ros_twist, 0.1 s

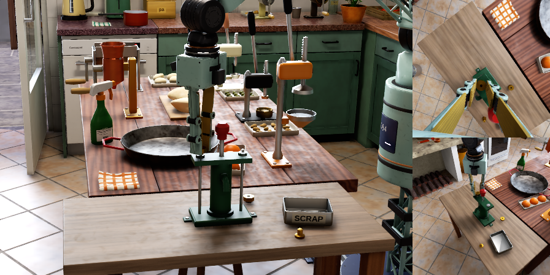R 878 435 981, 0 0 -100, -68 -73 0, 30. Camera 1190 2127 1562, -18 -93 -31, -98 19 1

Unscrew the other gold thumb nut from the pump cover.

twist: {linear: {x: 0.000, y: -0.001, z: 0.000}, angular: {x: 0.00, y: 0.00, z: 1.50}}
gripper: {position: 0.012}
